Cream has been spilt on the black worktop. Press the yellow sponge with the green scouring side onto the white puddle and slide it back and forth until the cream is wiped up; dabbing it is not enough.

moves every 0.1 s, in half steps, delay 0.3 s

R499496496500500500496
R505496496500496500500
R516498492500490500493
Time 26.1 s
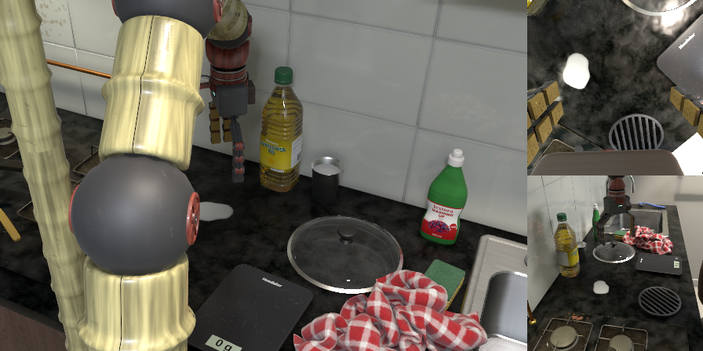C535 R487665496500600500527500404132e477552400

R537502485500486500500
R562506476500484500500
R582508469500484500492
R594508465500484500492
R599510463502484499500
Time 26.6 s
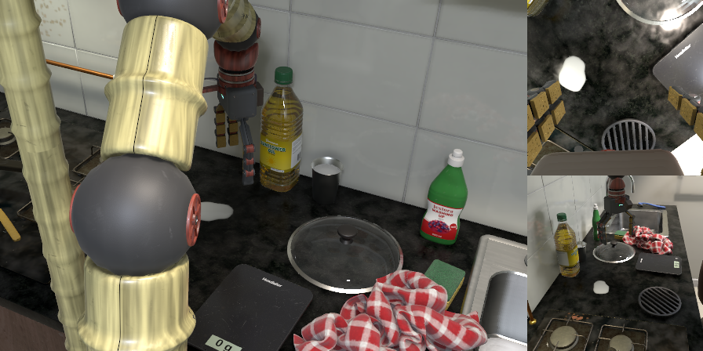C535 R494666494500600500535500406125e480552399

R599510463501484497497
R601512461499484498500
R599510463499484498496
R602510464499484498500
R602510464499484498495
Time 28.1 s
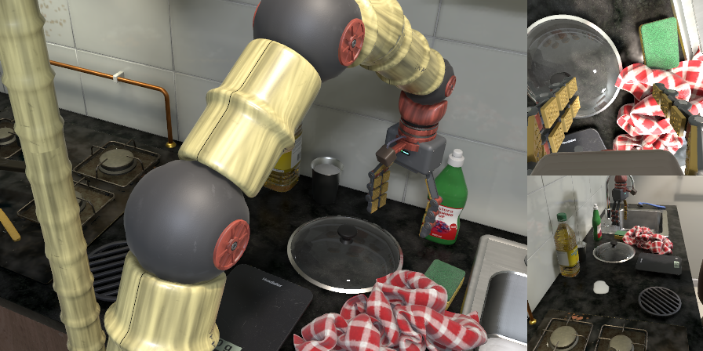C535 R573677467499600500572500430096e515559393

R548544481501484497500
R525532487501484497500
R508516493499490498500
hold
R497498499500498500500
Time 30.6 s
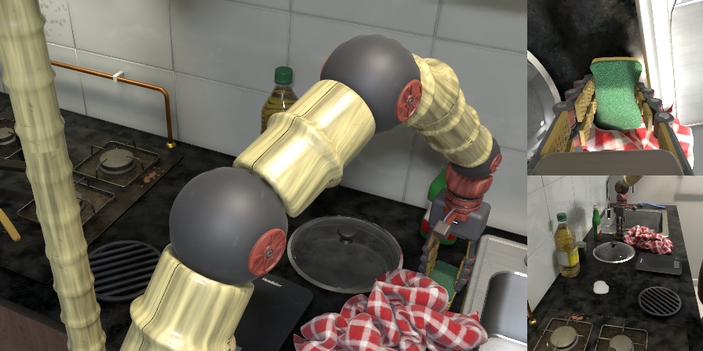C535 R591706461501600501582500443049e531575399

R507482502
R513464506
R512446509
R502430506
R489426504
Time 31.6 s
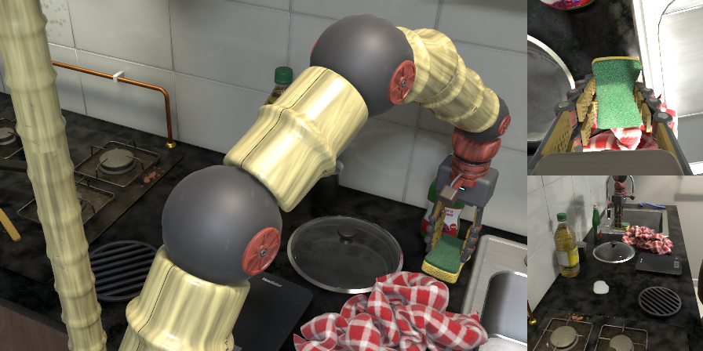C535 R589686465501600501582500443047e525567396

R497494499
hold
hold
hold
hold
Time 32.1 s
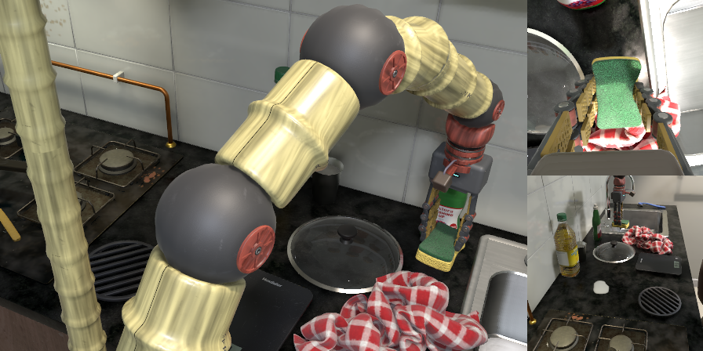C535 R588684466501600500582500443047e524566396

R497494497
R496494495
hold
hold
hold
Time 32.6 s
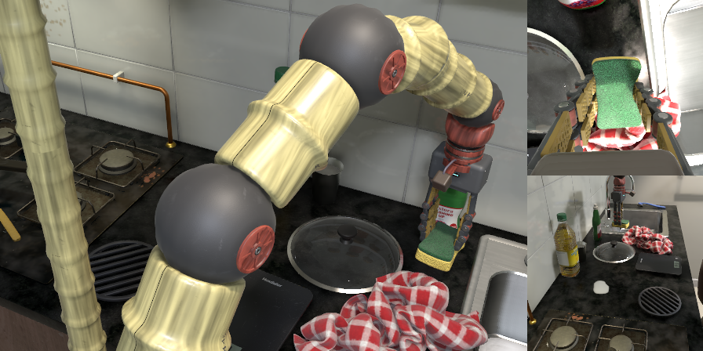C535 R588684466501600501582500443047e524566396

R488494502500496500500
R471490508500492500500
R443486520500490500500
R421482530500490500500
R405482537500490500500
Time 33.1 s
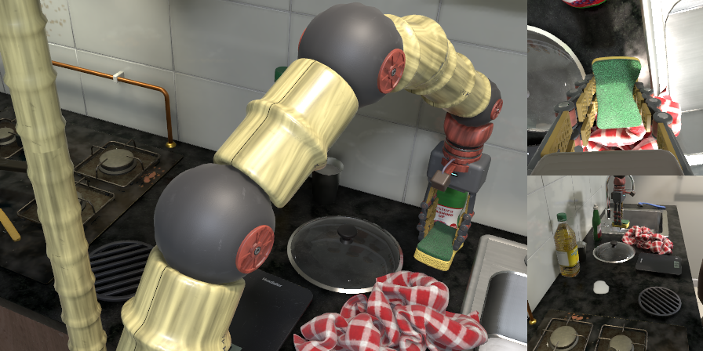C535 R586683467501600500583500445047e522565396

R397482540501492502500
R394486543501492502500
R395488545501490502500
R395494545501490502500
R395498545501490502500
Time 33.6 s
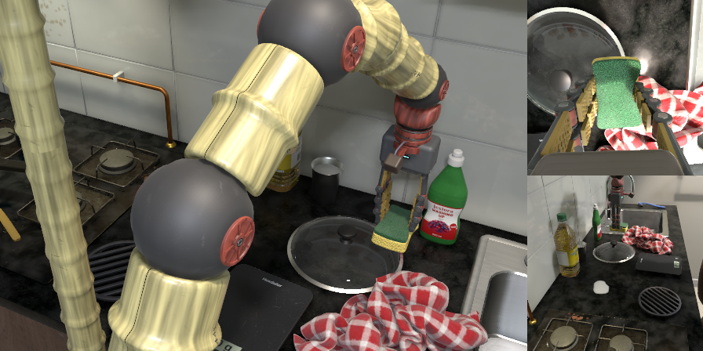C535 R562680477501600501588500452047e511560398

R394504548500490500500
R394508549500490500500
R396512549501492502500
R398514548501492502500
R401518551501490502500
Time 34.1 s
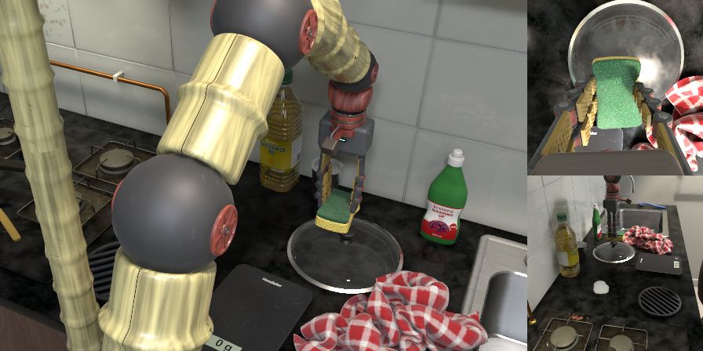C535 R533681491501600500592499460047e499560404

R402520553501490502500
R403524555501490502500
R403526555501490502500
R405530554503490501500
R408534553503492501500
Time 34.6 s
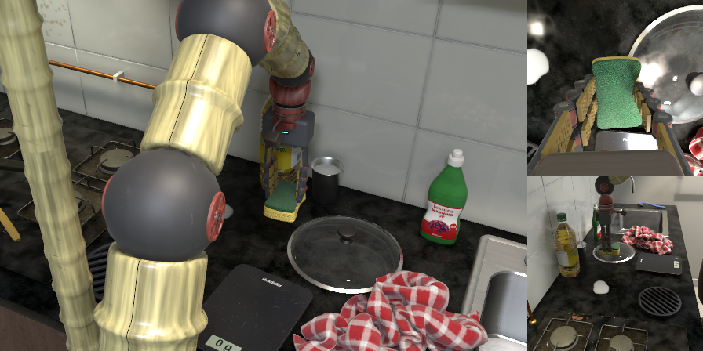C535 R510686504500600499595500467047e489566414

R416542550503492501500
R428548542501490502500
R449550529501492502500
R470546517503494501500
R485538505
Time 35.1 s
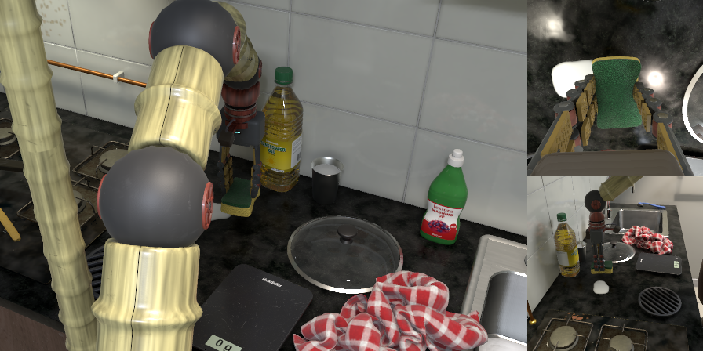C535 R488697517500600499597500475047e480577425

R494528500
hold
R499506496500500500500
hold
hold
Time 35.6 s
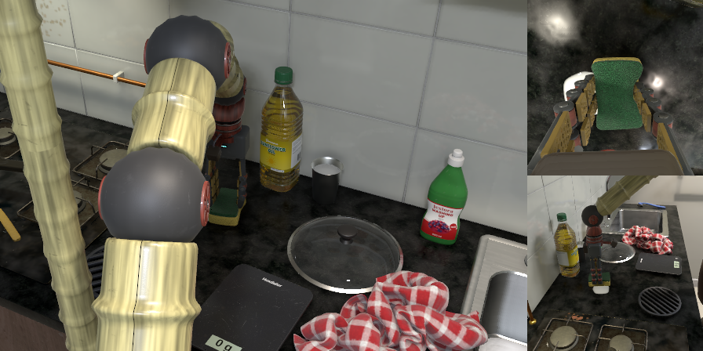C535 R483706520499600500598501478047e478582429

R489502500
R475502502
R453500506
R438500509
R426500511
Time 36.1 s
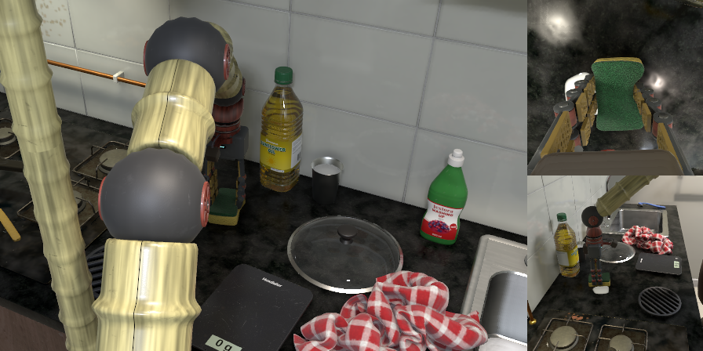C535 R481706521499600500598501478047e477583430

R428500512
R444500509
R463500502
R494500496
R519500489
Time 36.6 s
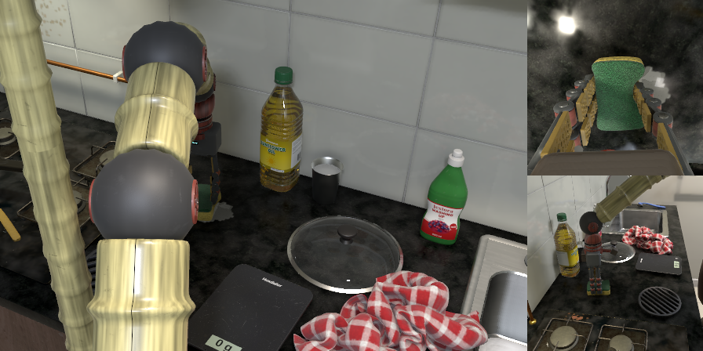C535 R466706525500600500598500478047e469585432

R548500479
R567500474
R579502470
R579500470
R564502476
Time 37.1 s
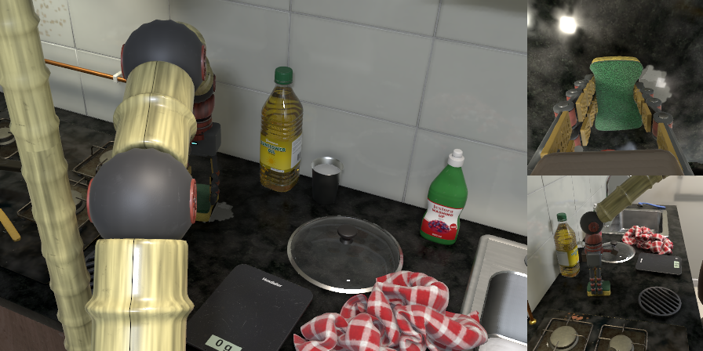C535 R472706522499600500598501478047e472583430

R541502484
R509502490
R480500496
R451500500
R429500503
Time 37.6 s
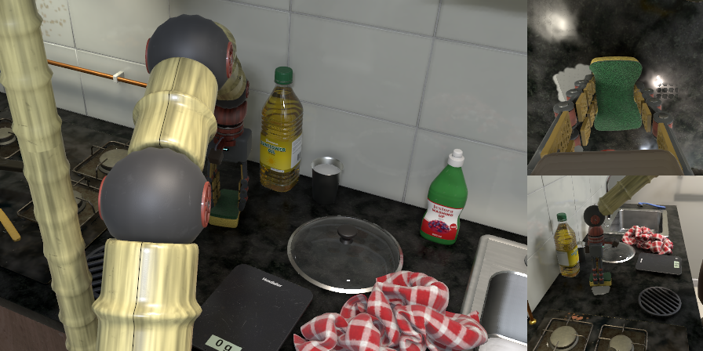C535 R484706519499600501598502478047e478581428

R417500506
R420500507
R436500505
R458500502
R494500494
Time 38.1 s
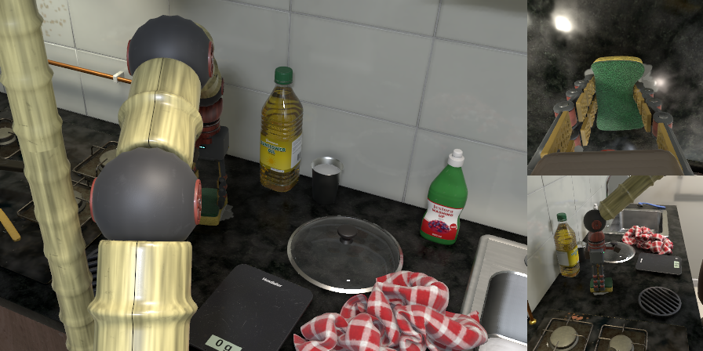C535 R469706521500600500598500478047e470582429

R526500489
R559500481
R583502475
R595502473
R594500472
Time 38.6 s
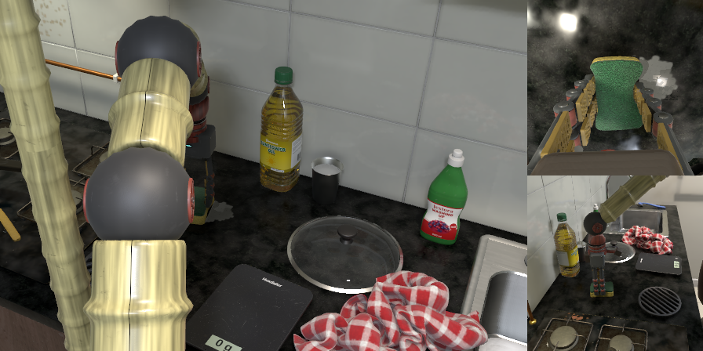C535 R469706520499600500598501478047e471582429

R593498468
R587496465
R570496469
R551496476
R527496486
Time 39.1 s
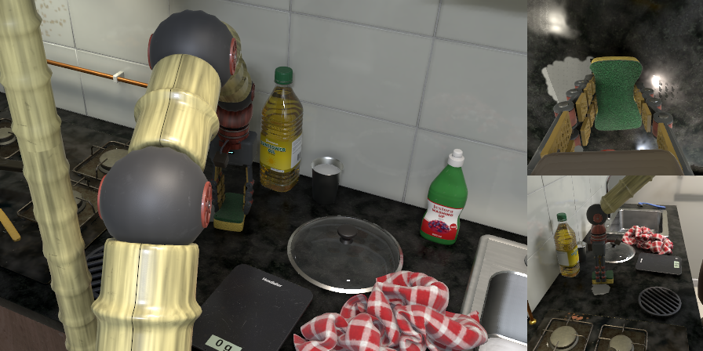C535 R491706514499600500598502478047e482578425

hold
hold
hold
R501498496499500498526
hold
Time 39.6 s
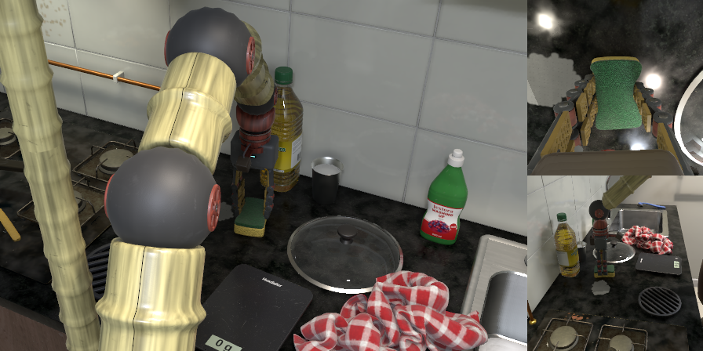C535 R498706511499600500598501478047e485577424

hold
hold
hold
hold
hold
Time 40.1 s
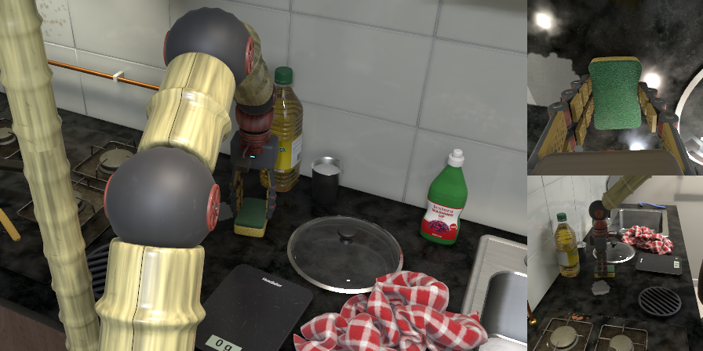C535 R499706511500600500598500478062e485578424

hold
R499490498500500500514
R499482498
R499464498
R499446496
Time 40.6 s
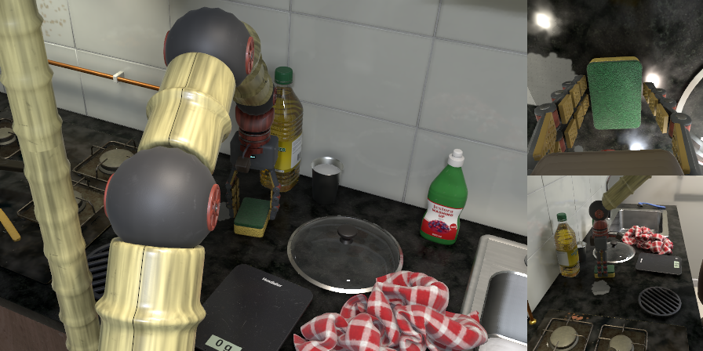C535 R498706511500600499598500478073e485577424

R497426492
R496412482
R494410477
R495420472
R493440475500500500500
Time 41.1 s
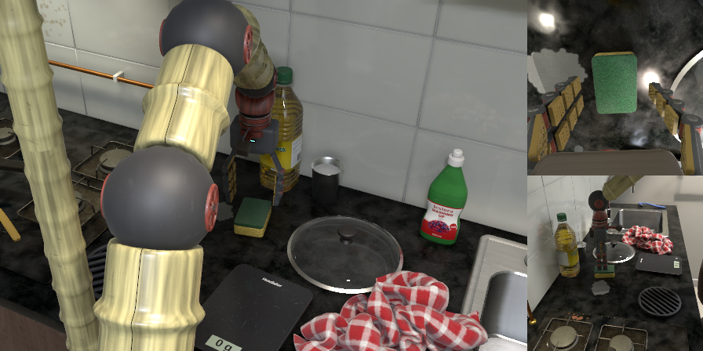C535 R498692510500600500598500478087e484570418

R495462480
R496480489
R498490494
hold
hold
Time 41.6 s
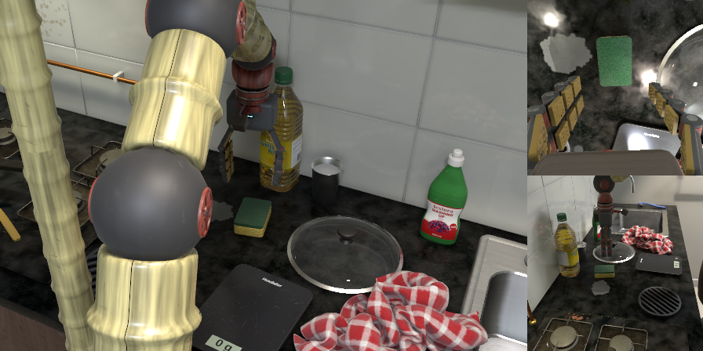C535 R497678505500600500598500478087e483562411

hold
hold
hold
hold
hold
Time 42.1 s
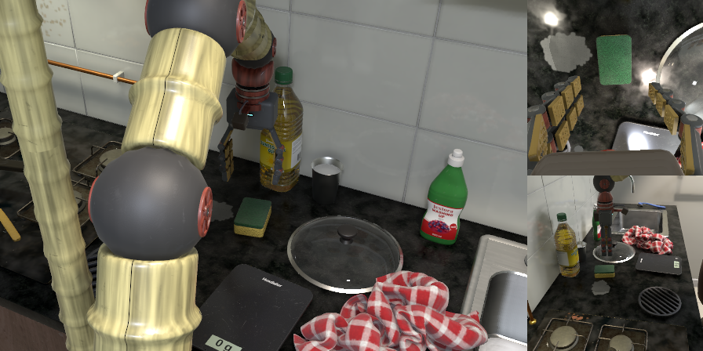C535 R497678505500600500598500478087e483562411

hold
hold
hold
hold
hold
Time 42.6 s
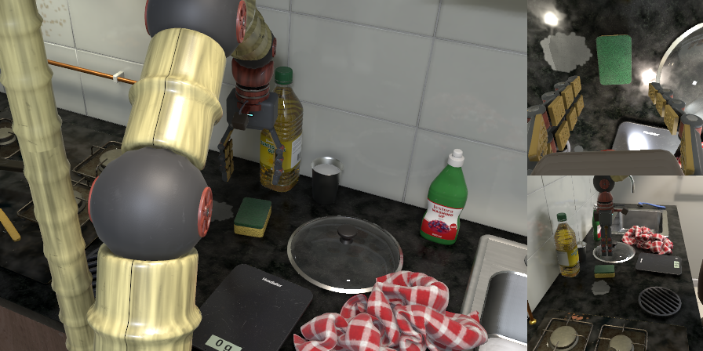C535 R497678505500600500598500478087e483562411

hold
hold
hold
hold
hold
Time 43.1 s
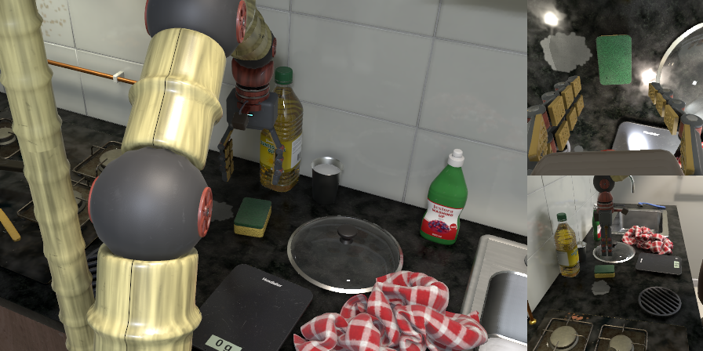C535 R497678505500600500598500478087e483562411

done
